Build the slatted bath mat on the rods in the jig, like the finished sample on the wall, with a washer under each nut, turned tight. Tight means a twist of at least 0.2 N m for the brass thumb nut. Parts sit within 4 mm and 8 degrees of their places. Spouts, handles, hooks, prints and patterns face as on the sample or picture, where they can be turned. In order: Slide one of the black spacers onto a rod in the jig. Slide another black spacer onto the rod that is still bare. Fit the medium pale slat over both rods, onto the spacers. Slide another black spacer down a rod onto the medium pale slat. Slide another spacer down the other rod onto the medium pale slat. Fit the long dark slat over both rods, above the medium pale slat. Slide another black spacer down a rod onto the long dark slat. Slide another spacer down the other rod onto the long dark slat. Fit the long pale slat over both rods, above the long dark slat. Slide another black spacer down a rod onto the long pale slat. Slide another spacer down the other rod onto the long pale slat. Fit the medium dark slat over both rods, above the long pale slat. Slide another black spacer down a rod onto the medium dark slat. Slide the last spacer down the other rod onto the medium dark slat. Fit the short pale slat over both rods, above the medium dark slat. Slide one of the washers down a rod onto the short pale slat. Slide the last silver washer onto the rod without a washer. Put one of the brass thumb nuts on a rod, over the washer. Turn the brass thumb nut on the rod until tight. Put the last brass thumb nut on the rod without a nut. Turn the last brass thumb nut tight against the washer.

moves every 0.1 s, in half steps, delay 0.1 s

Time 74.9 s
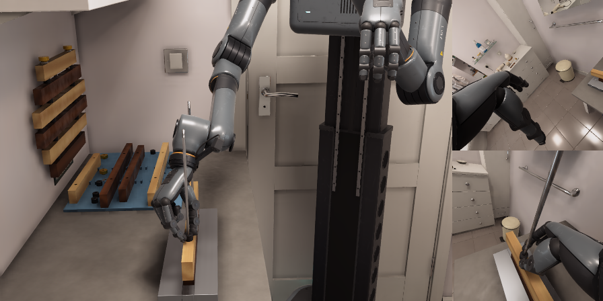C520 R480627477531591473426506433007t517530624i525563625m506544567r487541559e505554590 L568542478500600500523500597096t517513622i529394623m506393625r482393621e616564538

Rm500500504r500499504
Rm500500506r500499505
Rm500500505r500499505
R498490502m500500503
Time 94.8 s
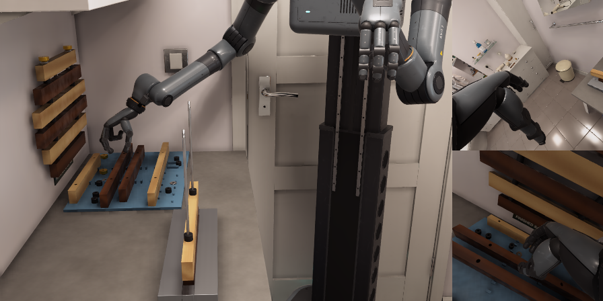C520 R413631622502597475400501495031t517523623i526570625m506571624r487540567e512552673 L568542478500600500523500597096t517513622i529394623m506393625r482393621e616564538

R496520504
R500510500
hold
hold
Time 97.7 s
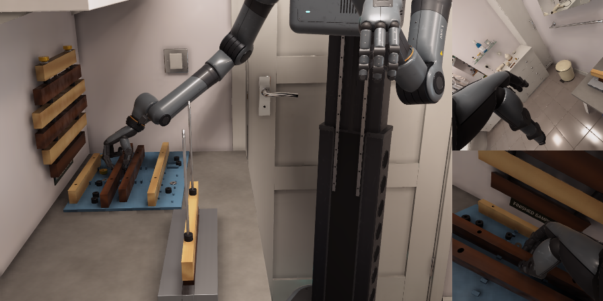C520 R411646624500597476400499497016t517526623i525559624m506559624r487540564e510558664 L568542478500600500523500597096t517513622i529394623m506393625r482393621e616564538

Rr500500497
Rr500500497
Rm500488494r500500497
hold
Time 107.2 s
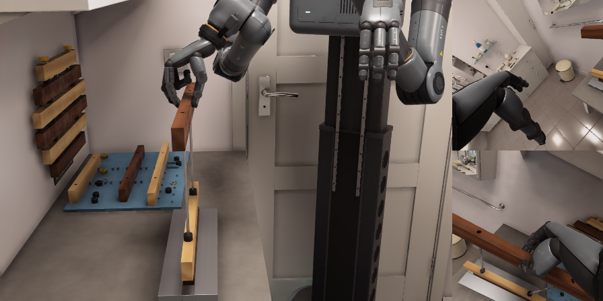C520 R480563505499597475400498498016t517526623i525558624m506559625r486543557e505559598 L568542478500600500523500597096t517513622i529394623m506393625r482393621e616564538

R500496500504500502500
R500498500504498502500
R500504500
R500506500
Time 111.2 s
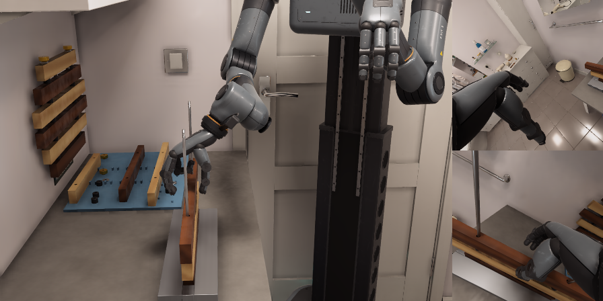C520 R479613505499598478400498498050t517513624i527580625m506580624r487540567e510564607 L568542478500600500523500597096t517513622i529394623m506393625r482393621e616564538

R500464500
R500476500
hold
hold
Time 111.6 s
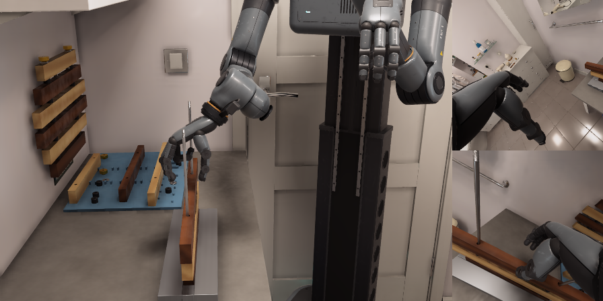C520 R479606505498598478400497498050t517513624i527580625m506580624r487540567e510564607 L568542478500600500523500597096t517513622i529394623m506393625r482393621e616564538

hold
hold
R500500498
hold
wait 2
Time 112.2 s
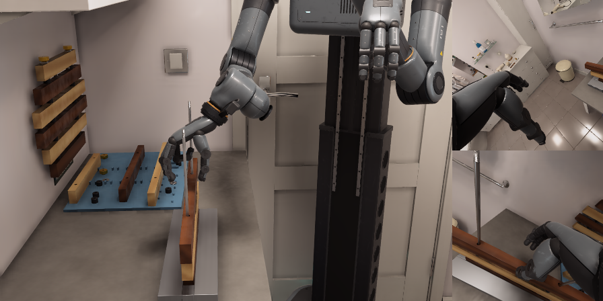C520 R479606505498598478400497498050t517513624i527580625m506580624r487540567e510564606 L568542478500600500523500597096t517513622i529394623m506393625r482393621e616564538

Rt500499500i500502500m500498500
Rt500492501i501509502m500485493
Rt500483500i501515501m500472478
Rt500478499i502520499m500469461
Rt500482497m500480461
Ri501509498m500492478
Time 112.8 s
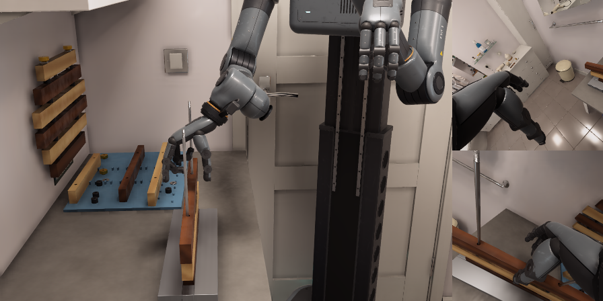C520 R479606505498598478400497498060t517498624i528596626m506551601r487540567e510564606 L568542478500600500523500597096t517513622i529394623m506393625r482393621e616564538

Rm500498492
Rm500500496
hold
R498498500t500509502i499494501
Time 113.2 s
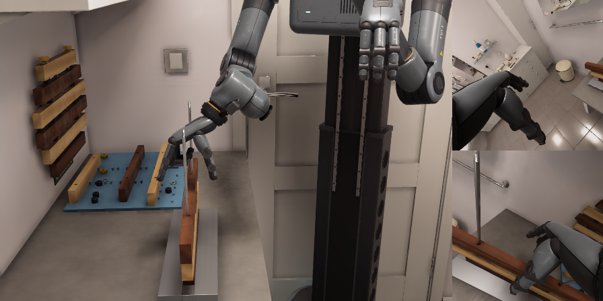C520 R479606505498598478400497498070t517487622i529605624m506543578r487540567e510564606 L568542478500600500523500597096t517513622i529394623m506393625r482393621e616564538

R486490499500502500500t500515502i499488501m500500499
R470480499t500517502i499485501
R448466501502504500500t500513500i499488500
R426454501502508500500t500512500i499488500
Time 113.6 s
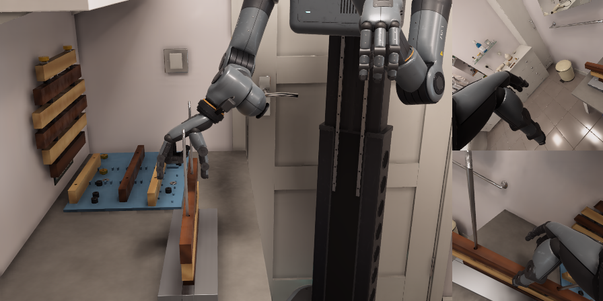C520 R476604505498598478400497499051t517501624i528593625m506544575r487540567e508563606 L568542478500600500523500597096t517513622i529394623m506393625r482393621e616564538

R412448504502510498500t500513500i499489500e460476484
R406448507502510498500t500514500i499489500e456472484
R403454511502512500500i499488500e461472486
R401460517502514500500t500507500i499495500
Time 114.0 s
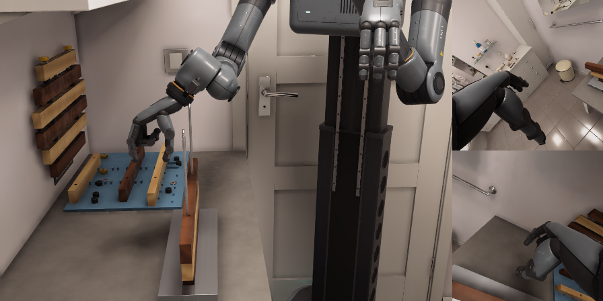C520 R457593505497598480400498506028t517516624i526579625m506544575r487540567e501559602 L568542478500600500523500597096t517513622i529394623m506393625r482393621e616564538

R402472525502516500500t500499500i499494500
R401484533502518500500t500502500
R406504545502516500500t500502499i499495499
R413520554502514500500t500501500i500499500
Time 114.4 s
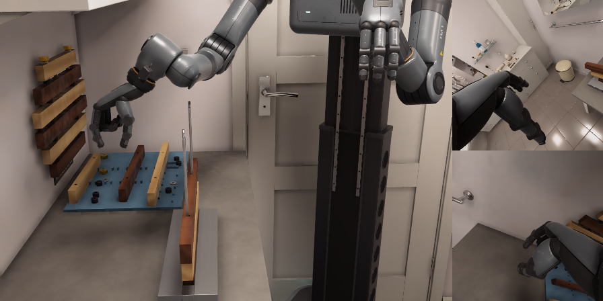C520 R435586511496598482402499518019t517521624i526570625m506544575r487540567e493553600 L568542478500600500523500597096t517513622i529394623m506393625r482393621e616564538

R427542563502514500500t500501500
R442556566500514500500e487504531
R452566569500514500500
R458570572502514500500
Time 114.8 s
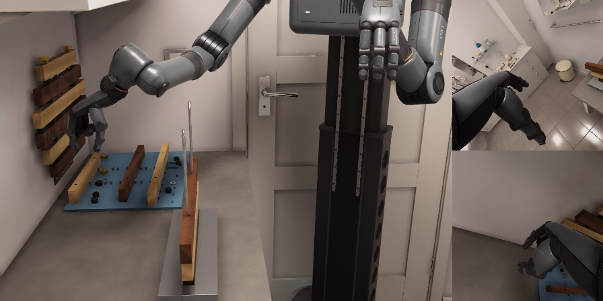C520 R418595524495598483404500528017t517523624i526569625m506544575r487540567e489552604 L568542478500600500523500597096t517513622i529394623m506393625r482393621e616564538

R465572574502514500500
R467570573502514500500
R471568577502512500500
R473566579500510500500
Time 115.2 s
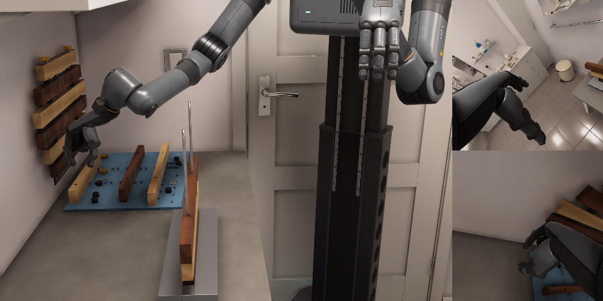C520 R410611540494599485408500538016t517523624i526569625m506544575r487540567e490554611 L568542478500600500523500597096t517513622i529394623m506393625r482393621e616564538

R480564584500510500500
R486562588502510500500
R492560591502508500500
R496558591502508500500
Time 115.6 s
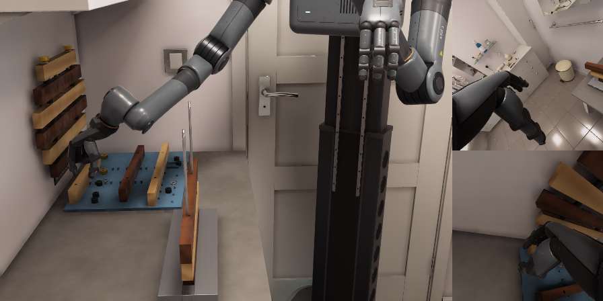C520 R405625559493599487411500545016t517523624i526569625m506544575r487540567e491557619 L568542478500600500523500597096t517513622i529394623m506393625r482393621e616564538

R499562576500508500500e505506534
R500566560
R499556536500502500500
R501540512
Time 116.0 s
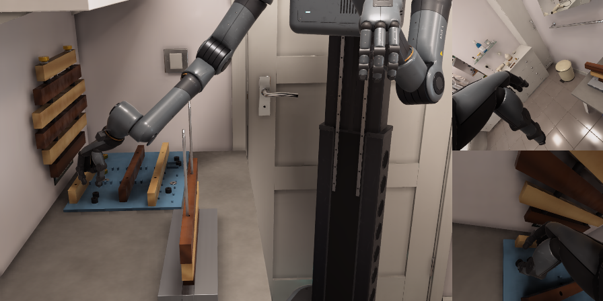C520 R404639576493599487413500550016t517523624i526569625m506544575r487540567e492559626 L568542478500600500523500597096t517513622i529394623m506393625r482393621e616564538

R502520500
R502506500
R500500500
hold
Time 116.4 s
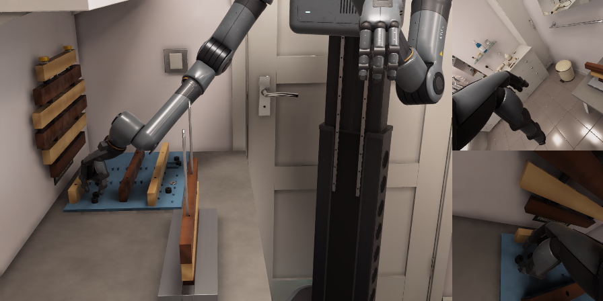C520 R404645577493599487414500550016t517523624i526569625m506544575r487540567e493559623 L568542478500600500523500597096t517513622i529394623m506393625r482393621e616564538

hold
hold
R500512500502500500500
R500526500
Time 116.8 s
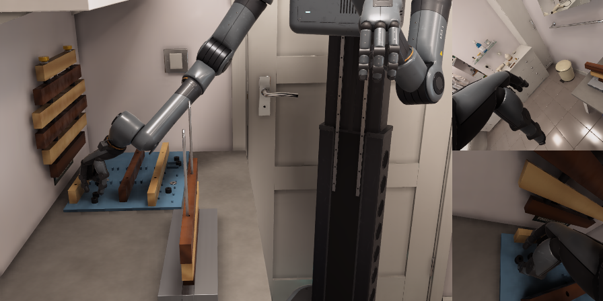C520 R404645578493599487414500550016t517523624i526569625m506544575r487540567e493559623 L568542478500600500523500597096t517513622i529394623m506393625r482393621e616564538

R502530500
R500526498
R500514500
hold
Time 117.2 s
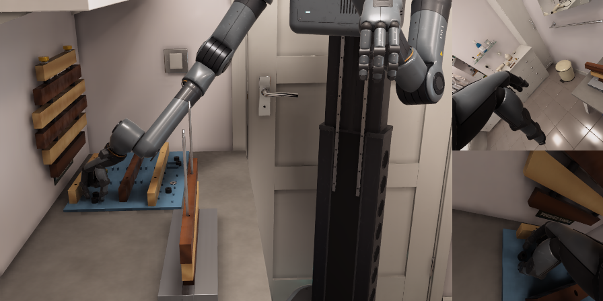C520 R404651577493599488414500550016t517523624i526569625m506544575r487540567e492558616 L568542478500600500523500597096t517513622i529394623m506393625r482393621e616564538

hold
Rt500503500i500496500
Rt500505500i500494500
Rt500505500i500494500
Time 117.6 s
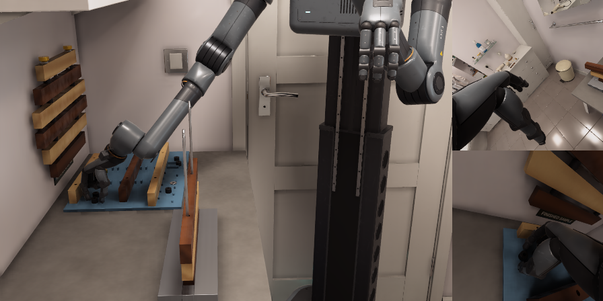C520 R404651578493599488414500550015t517524624i525568625m506544575r487540567e493558615 L568542478500600500523500597096t517513622i529394623m506393625r482393621e616564538

Rt500504500i500494500
Rt500504500i500494500
Rt500504500i500494500
Rt500501500i500498499
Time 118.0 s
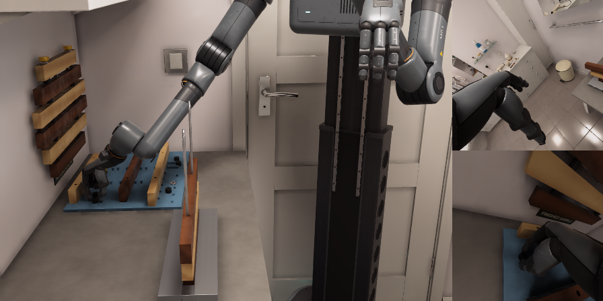C520 R404651578493599488414500550006t517529624i525561625m506544575r487540567e493558615 L568542478500600500523500597096t517513622i529394623m506393625r482393621e616564538

Rt501504499i500494498m500500498r500500499
Rt501505498m500500497r500500497
Rt501507498i500493498m500500497
R500500500m500500497r500500497
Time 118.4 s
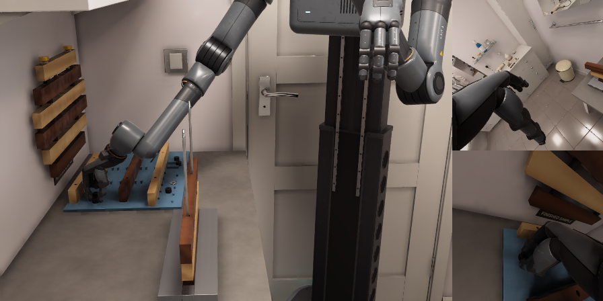C520 R404651578493599488414500550005t517530624i525559625m506544573r487540565e493558616 L568542478500600500523500597096t517513622i529394623m506393625r482393621e616564538

Rt501506499m500500497r500500497
Rm500500497r500500497
R500498500
R500484500m500500497r500501498
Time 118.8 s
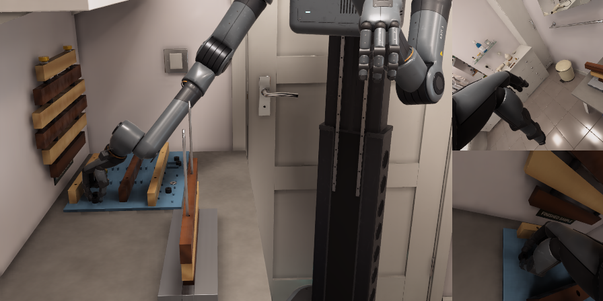C520 R404651578493599488414500550005t516530623i525559625m506544570r487540561e492558615 L568542478500600500523500597096t517513622i529394623m506393625r482393621e616564538

R500464500
R505440493
R510420483500496500500
R519416464500492500500
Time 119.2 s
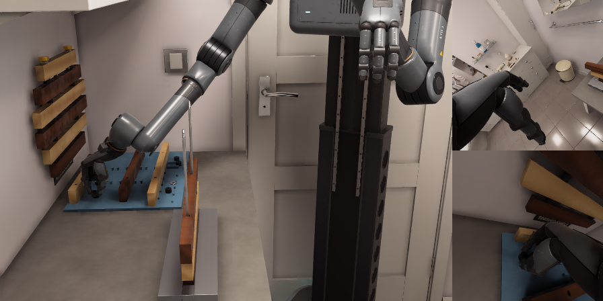C520 R404643577493599488414500550005t516530624i525559625m506544567r487541560e493559623 L568542478500600500523500597096t517513622i529394623m506393625r482393621e616564538

R525418449500488500500
R531418441502484500500e498498518
R531420441502484500500e493496511
R533422441500484500500e494496503
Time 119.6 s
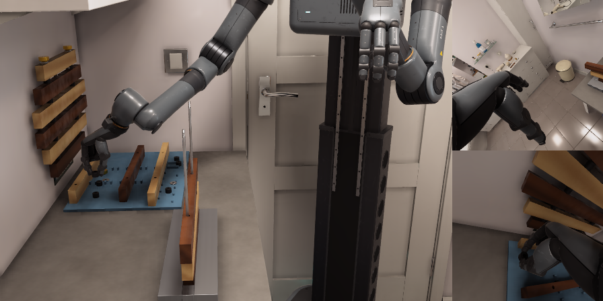C520 R410625567493599488409499542005t516530624i525559625m506544567r487541560e494560630 L568542478500600500523500597096t517513622i529394623m506393625r482393621e616564538

R533424441500482498500
R537426438500480498500
R538428436500480500500
R542432434500480500500
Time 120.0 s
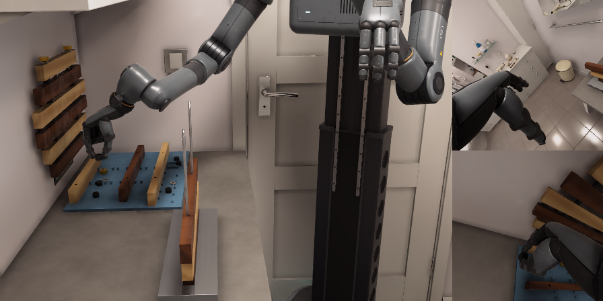C520 R418608553495599487404499529005t516530624i525559625m506544567r487541560e493559630 L568542478500600500523500597096t517513622i529394623m506393625r482393621e616564538

R544434432500480498500
R546436434500478498500
R548438433500478500500e489490471
R550442431500478500500e489488467
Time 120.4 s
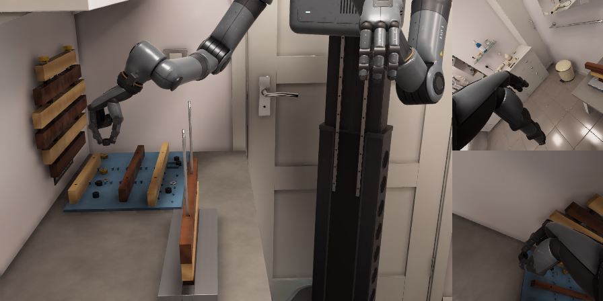C520 R428593539498599487401500514005t516530624i525559625m506544567r487541560e491558624 L568542478500600500523500597096t517513622i529394623m506393625r482393621e616564538

R550442431500478500500
R554444431500478498500
R554448429500478498500
R556450429500476500500
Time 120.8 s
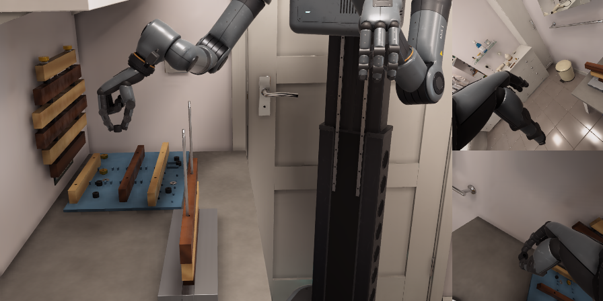C520 R439580524500599487400500497005t516530624i525559625m506544567r487541560e490555615 L568542478500600499523500597096t517513622i529394623m506393625r482393621e616564538

R558452428500476500500
R560456428500478500500e499480448
R562460428498482498500e501478446
R564464428498484498500
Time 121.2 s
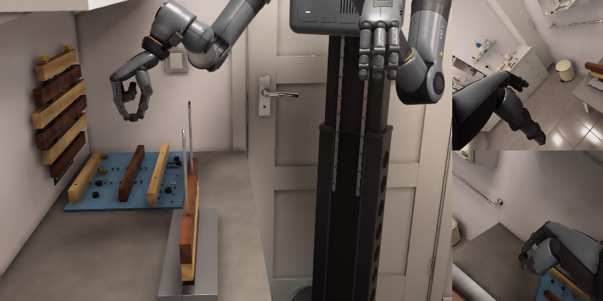C520 R452570508502599487402499479005t516530624i525559625m506544567r487541560e490552604 L568542478500600500523500597096t517513622i529394623m506393625r482393621e616564538

R565468426500484500500
R568474428500484500500
R570480427500484500500
R568486431498484500500
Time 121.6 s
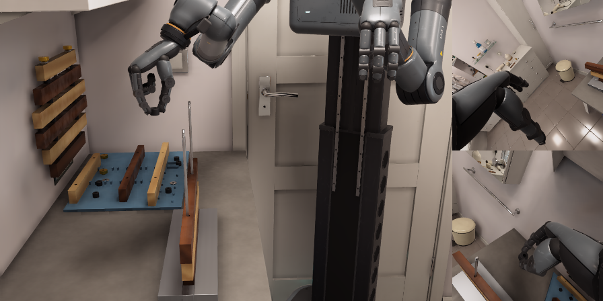C520 R467563491504599488405500468005t516530624i525559625m506544567r487541560e493547591 L568542478500600500523500597096t517513622i529394623m506393625r482393621e616564538

R561492438498486500500
R541506460
R520518480500498500500
R507516493
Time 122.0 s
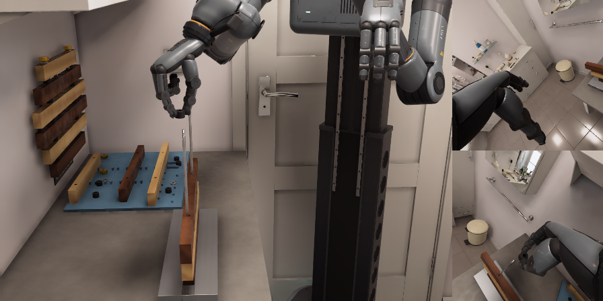C520 R479562478505599488409500459005t516530624i525559625m506544567r487541560e498543581 L568542478500600500523500597096t517513622i529394623m506393625r482393621e616564538

R500506498
R500502500
hold
hold
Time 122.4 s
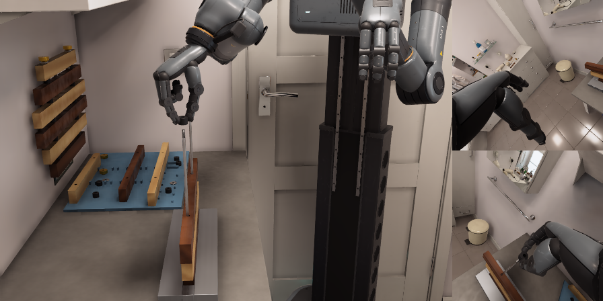C520 R480564477505599488409500459005t516530624i525559625m506544567r487541560e499543580 L568542478500600500523500597096t517513622i529394623m506393625r482393621e616564538

R500508500498498500500
R500516500
R500516500
R500514500
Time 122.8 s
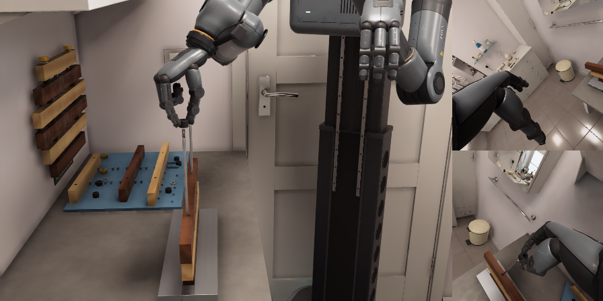C520 R481566477505599487409499458005t516530624i525559625m506544567r487541560e499544581 L568542478500600500523500597096t517513622i529394623m506393625r482393621e616564538

R500510500
hold
hold
hold
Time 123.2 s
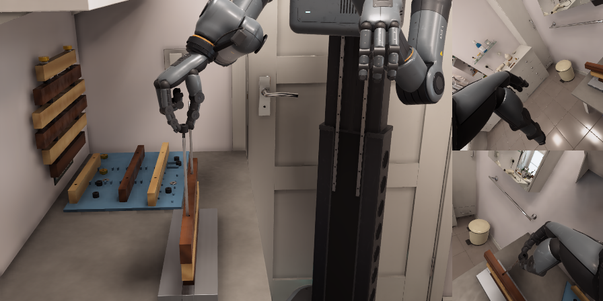C520 R480568477505599487409499458005t516530624i525559625m506544567r487541560e500545582 L568542478500600500523500597096t517513622i529394623m506393625r482393621e616564538

R498516502500502498500
R498532502496502496500t503506499e495510512
R498538504487500491500e495520529
R496536504478500484500
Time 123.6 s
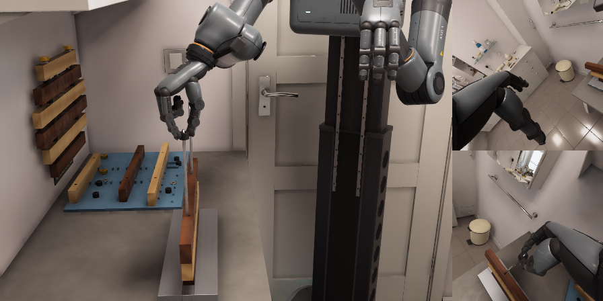C520 R480572477507599485409500459005t517530624i525559625m506544567r487541560e499546583 L568542478500600500523500597096t517513622i529394623m506393625r482393621e616564538

R495538507472500480500
R497544506472500480500
R498564502483500488500
R500586500493500495500
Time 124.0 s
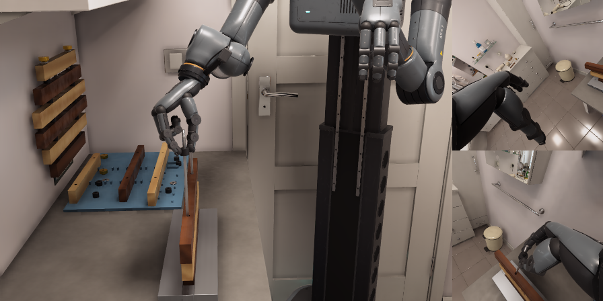C520 R480582478521592467409505458005t518530624i525559625m506544567r487541560e500553592 L568542478500600500523500597096t517513622i529394623m506393625r482393621e616564538

R502598498
R502598498t500506498i499494498
R500586500
R500570502t501505499i500496499e508504497
